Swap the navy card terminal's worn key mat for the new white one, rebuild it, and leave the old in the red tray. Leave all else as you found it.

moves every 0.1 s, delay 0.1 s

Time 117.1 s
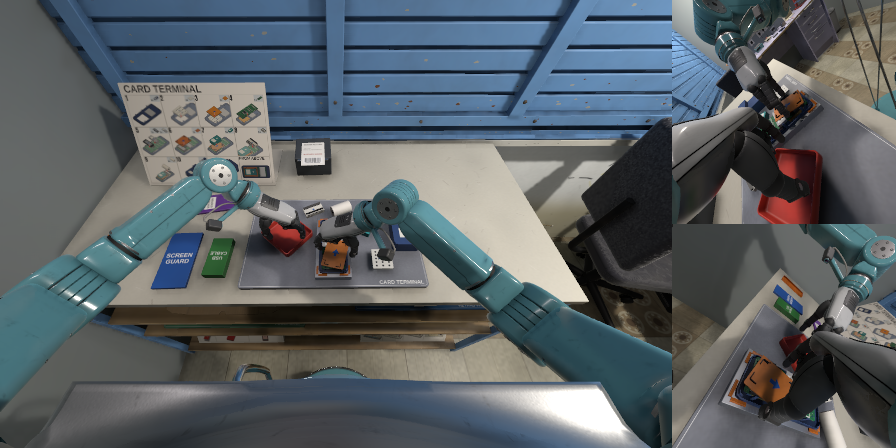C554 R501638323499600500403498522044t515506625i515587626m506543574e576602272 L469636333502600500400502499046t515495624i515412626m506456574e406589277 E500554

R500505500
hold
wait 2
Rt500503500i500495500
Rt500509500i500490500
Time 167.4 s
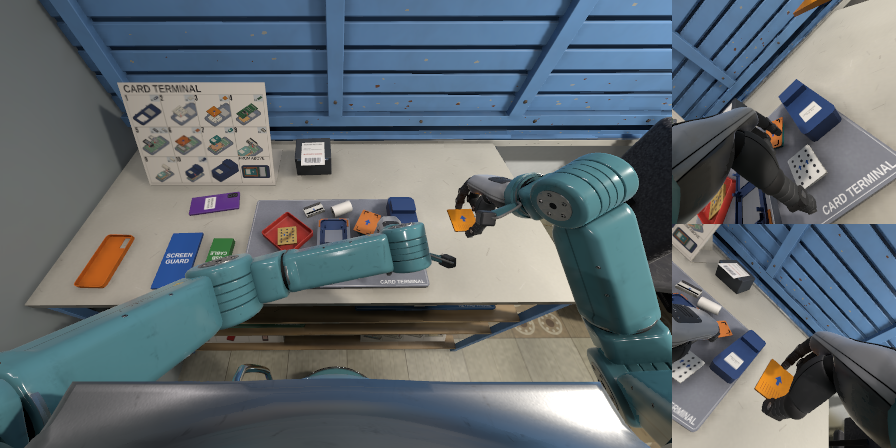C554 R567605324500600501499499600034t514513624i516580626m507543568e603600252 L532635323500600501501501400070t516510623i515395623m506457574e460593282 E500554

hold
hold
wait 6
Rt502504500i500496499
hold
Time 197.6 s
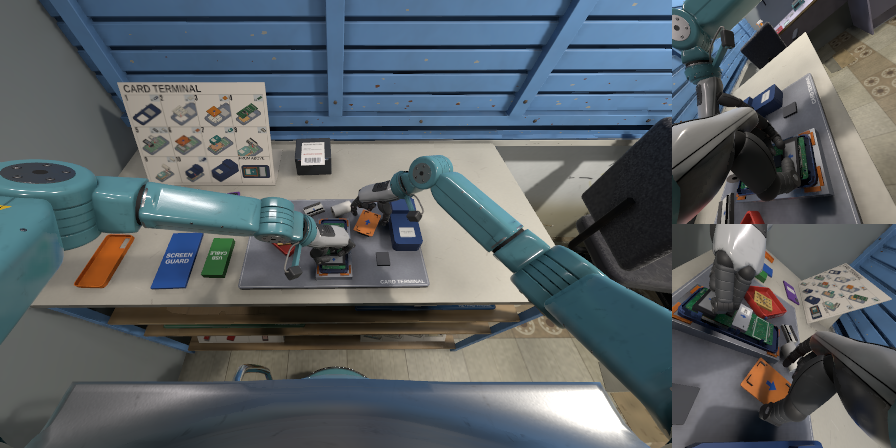C554 R524640351499600501409499541044t515506624i515587625m507543574e584591282 L499640319500600500409500459008t517469606i517436609m506457574e412563297 E500554

hold
hold
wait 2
R500506500 L498492504
R500511499 L496485511
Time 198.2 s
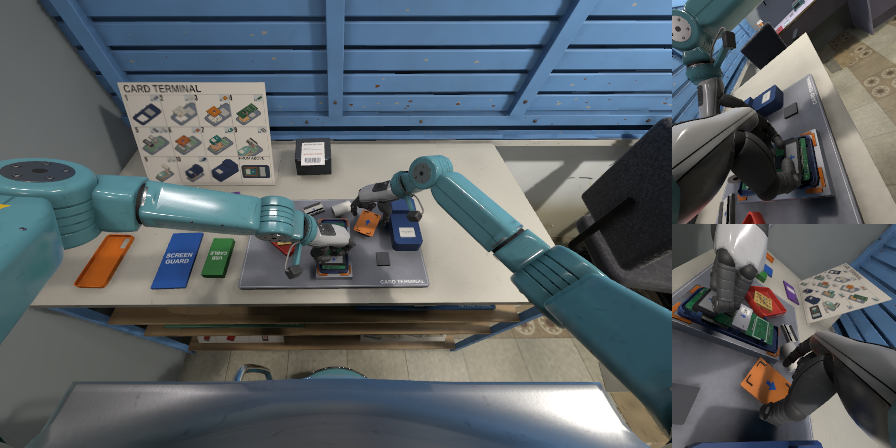C554 R524640351499600501409499541044t515506624i515587625m507543574e584591282 L500640320500600500409500459008t517470607i518436608m506457574e412562297 E500554

R500512499 L492486524e501479506
R500510500 L488491537500499500500e504478507
L486494544
R500502500 L486497546500499499500
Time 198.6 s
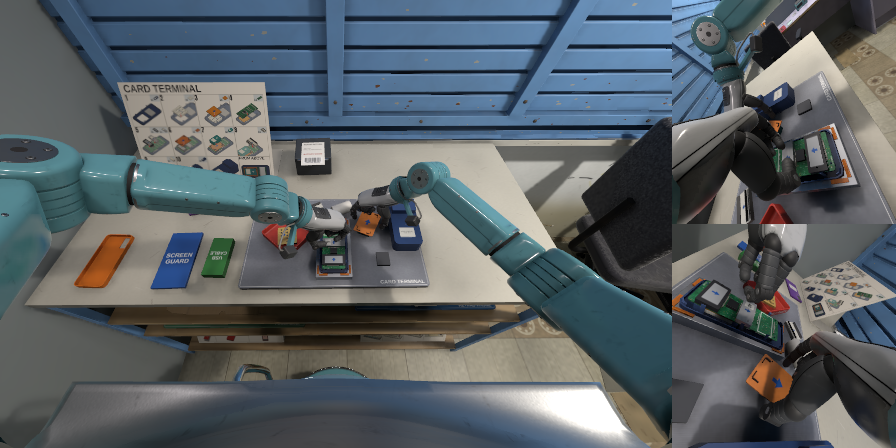C554 R524644351499600500409498541044t515506624i515587625m507543574e583592281 L496635329500600500409500459008t517470607i518436608m506457574e413555299 E500554

L485498547
L485498546501499500500
L485500544501499500500
L486501542
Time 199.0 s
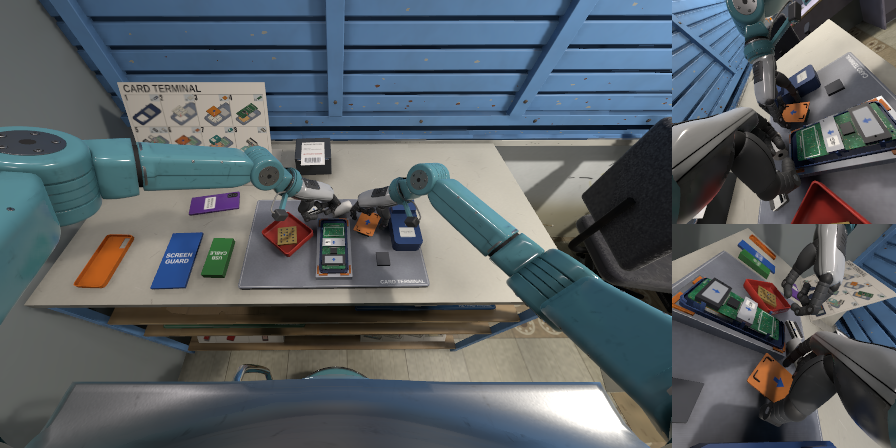C554 R524644350499600501409499541044t515506624i515587625m507543574e583592281 L490633349501600500410501457008t517470607i518436608m506457574e416555300 E500554

L490505531501499500500
L493508520
L497507510
hold
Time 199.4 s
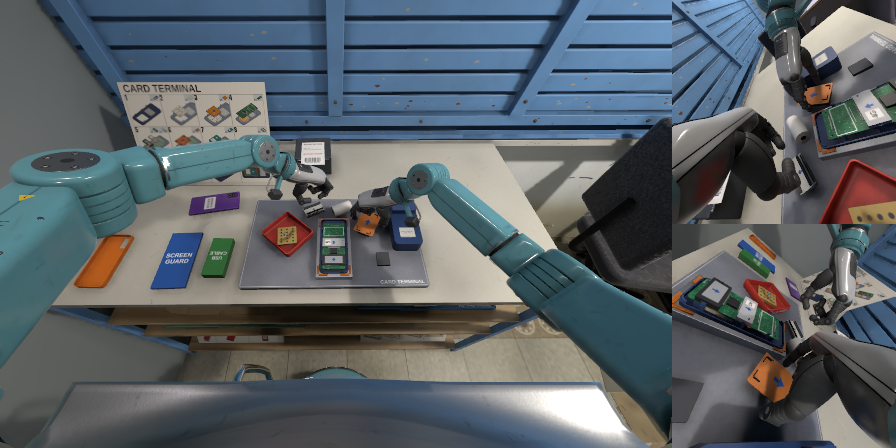C554 R524644350499600501409499541044t515506624i515587625m507543574e583592281 L486635362501600500410501456008t517470607i518436608m506457574e422562300 E500554

L500500500500500500500
hold
L499500500
hold
Lt500501501i499499502
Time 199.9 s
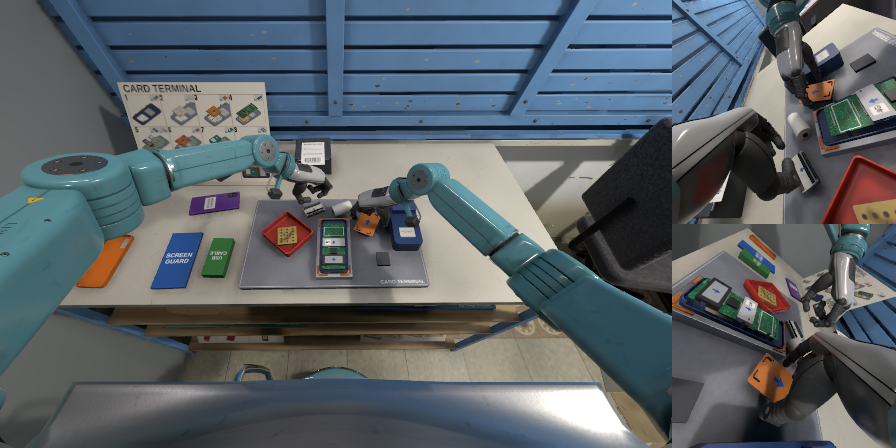C554 R524644350499600501409499541044t515506624i515587625m507543574e583592281 L485636363501600500410501456008t517470607i518436608m506457574e423563300 E500554

Lt501507509i498491511
Lt501521517i496475517
Lt499532516i497466513
Lt498531508i500472505
Lt499521501i502486500
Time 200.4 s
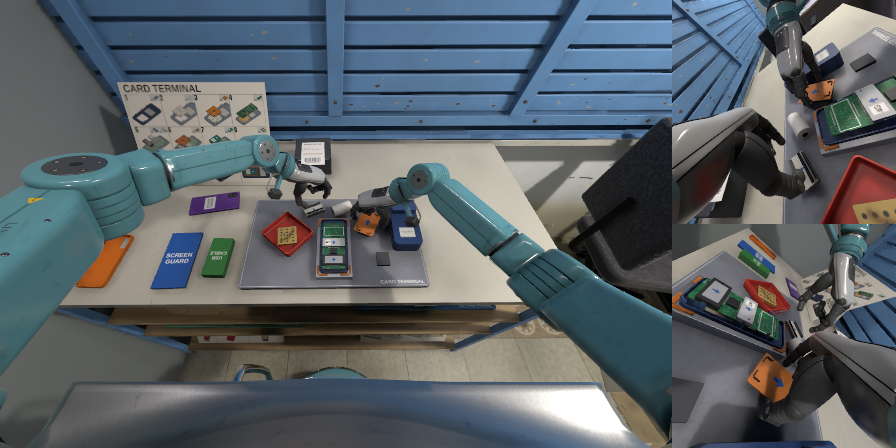C554 R524644350499600501409499541044t515506624i515587625m507543574e583592281 L485636363501600501410501456040t518489623i514412625m506457574e423563300 E500554

Lt498511498i501494498
Lt499506498i501497499
Li500497499
hold
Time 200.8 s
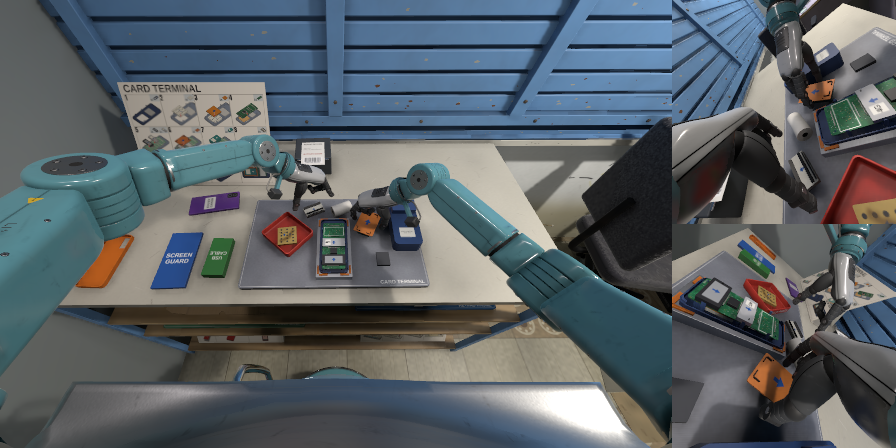C554 R524644350499600501409499541044t515506624i515587625m507543574e583592281 L485636363501600501410501456068t516510623i515398625m506457574e423563300 E500554

hold
hold
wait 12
Rt500505500i500495500 Lt500490502i500504501
Rt500506500i500494500 Lt500484502i500509502
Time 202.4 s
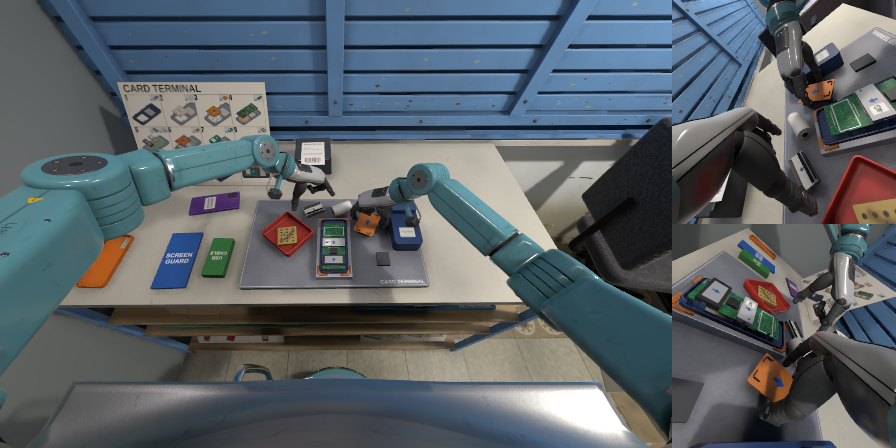C554 R524644350499600501409499541044t515506624i515587625m507543574e583592281 L485636363501600501410501456072t516512623i515394624m506457574e423563300 E500554

Rt500506500 Lt500484501i500511501
Rt500505500i500495500 Lt500495500i500513500
Ri500495500 Lt500496500i500505500
Rt501500500i500499500 Li500504500
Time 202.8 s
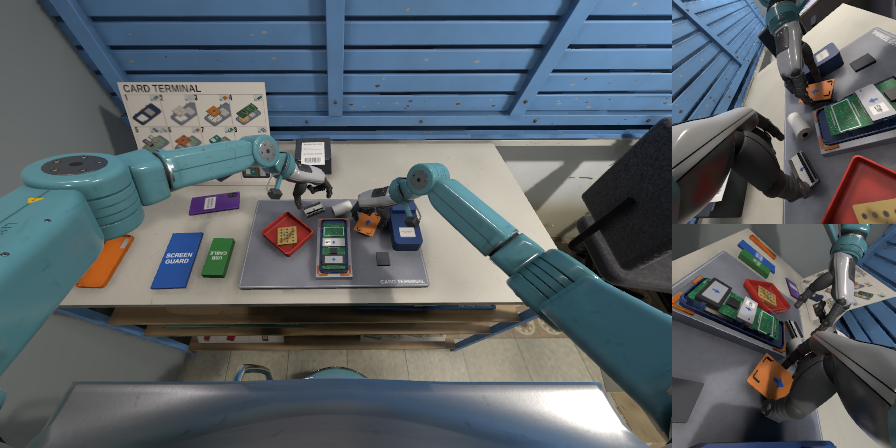C554 R524644350499600501409499541035t515512624i515581625m507543574e583592281 L485636363501600500410501456049t516497624i515409625m506457574e423563300 E500554

Rt501502500i501497500m500500499 Li500502500
Rm500500497
R500498500t500504500 L500501500
R499491499i500497500m500500497 L500503500
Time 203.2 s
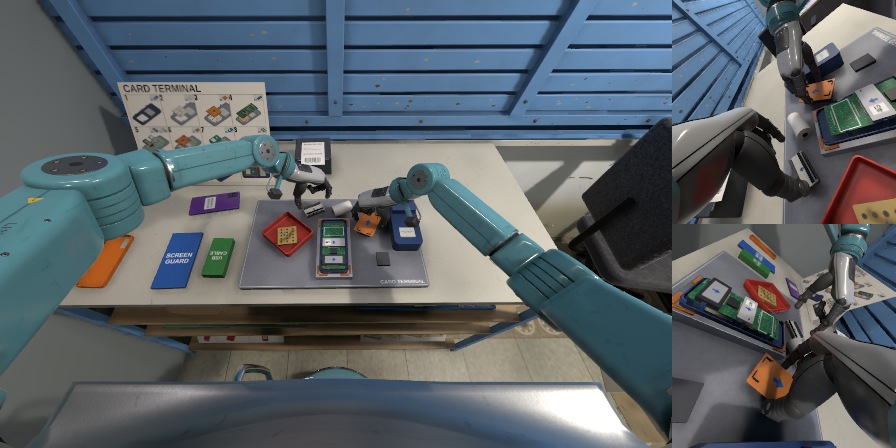C554 R524644350499600500409499541035t515512624i516580625m507543572e583592281 L485636363501600501410501456046t516495625i515412625m506457574e423563300 E500554

R497484497500499500500 L500505500
R489480489500494500500
R481481480500490500500
R476487474500487500500
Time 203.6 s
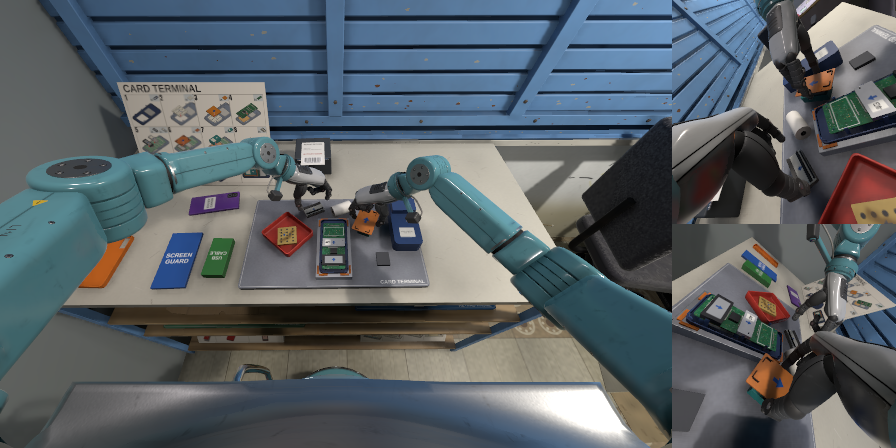C554 R521638347499600501407499536034t515512624i515580625m507543570e584592282 L485637363501600500410501456046t516495625i515412625m506457574e424564300 E500554

R473493471500486500500
R472496469499485500500
R472496469499485500500
R472498470500486500500
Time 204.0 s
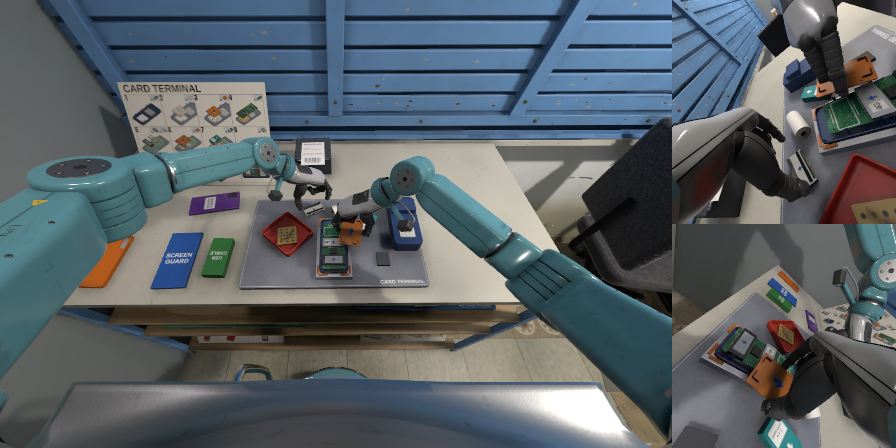C554 R509635335499600500401499516034t515512624i515580625m507543570e582593281 L485637363501600500410501456046t516495625i515412625m506457574e424564300 E500554

R475500474500487500500
R484505482499491500500
R491508490499495500500
R496507496
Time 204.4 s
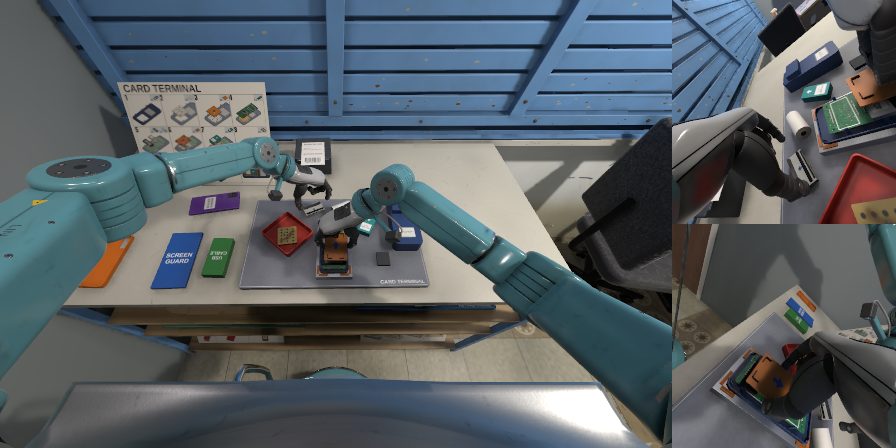C554 R501635325499600500400499500034t515512624i515580625m507543570e578594281 L485637363501600501410501456046t516495625i515412625m506457574e424564300 E500554

hold
R500501499
hold
R500500500
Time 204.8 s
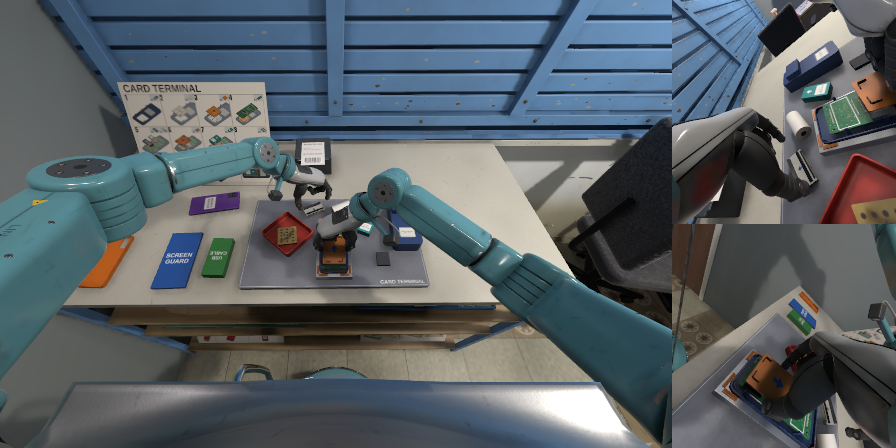C554 R500637324499600500400499499034t515512624i515580625m507543570e577595281 L485637363501600501410501456046t516495625i515412625m506457574e424564300 E500554

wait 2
R500501501
R499502501500500501500
R499503501
R499504500
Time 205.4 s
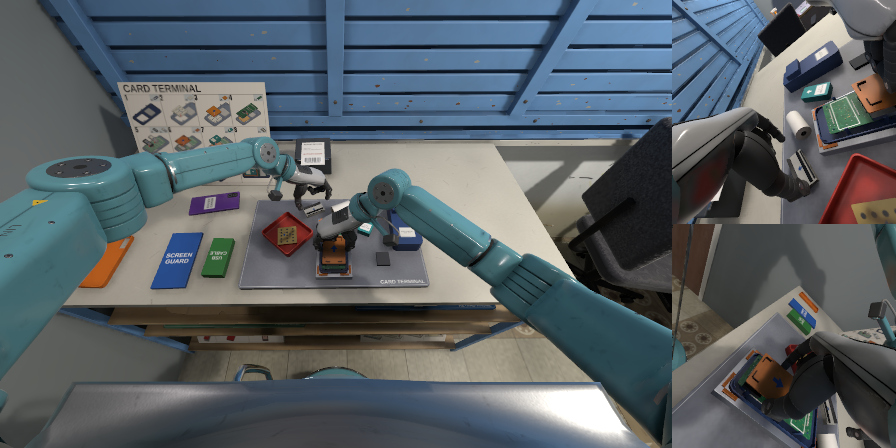C554 R500637325498600500400498499034t515512624i515580625m507543570e577595281 L485637363501600500410501456046t516495625i515412625m506457574e424564300 E500554

R499504500
R500504500
R500503500
hold
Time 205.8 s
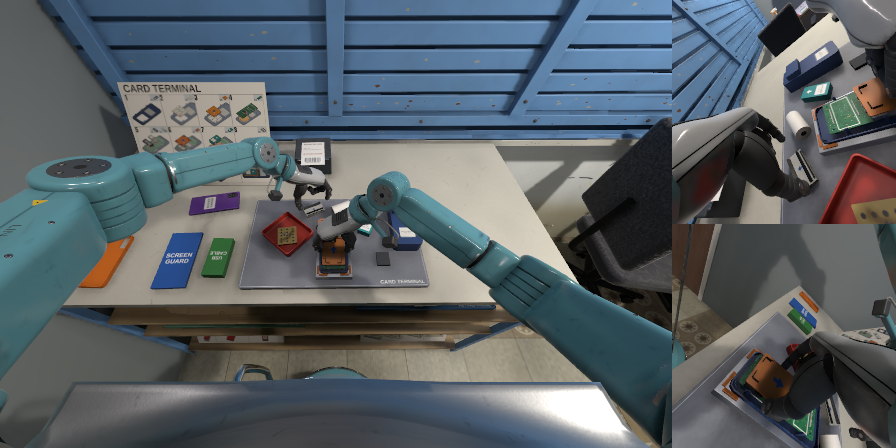C554 R499639325498600500400498499034t515512624i515580625m507543570e576595280 L485637363501600501410501456046t516495625i515412625m506457574e424564300 E500554

hold
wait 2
Rt500502500i500498500
Rt501500500i500500501
Rt500499500i500501500
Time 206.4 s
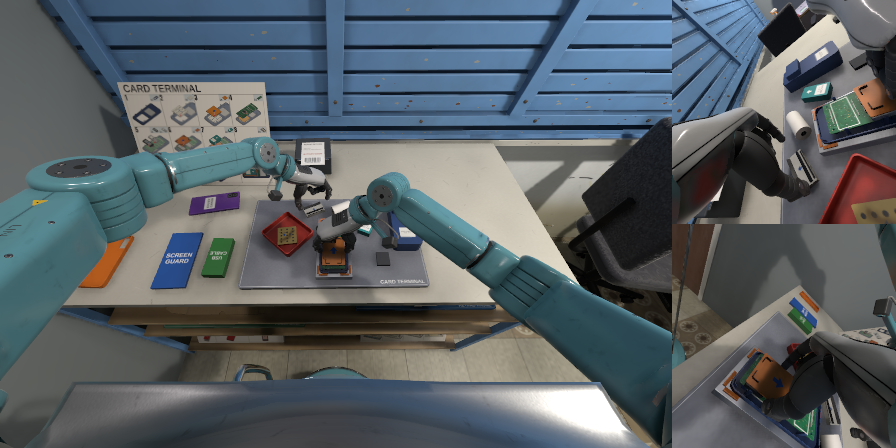C554 R499639325498600500400498499035t515512624i515580626m507543570e576596280 L485637363501600501410501456046t516495625i515412625m506457574e424564300 E500554

Rt500498500i500502500
Rt500497500i500502499
Rt500497500i500503500
Rt500496500i500505500m500500502
Rm500500503
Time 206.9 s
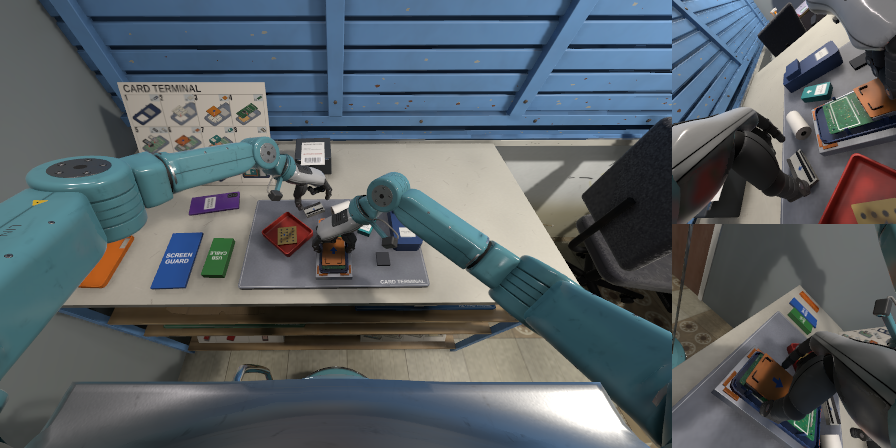C554 R499639325498600500400498499040t515509624i515584626m507543570e576595280 L485637363501600501410501456046t516495625i515412625m506457574e424564300 E500554

Rm500500503
Rm500500502
R502496502m500500502
R505487505500502500500
R513484514500507500500
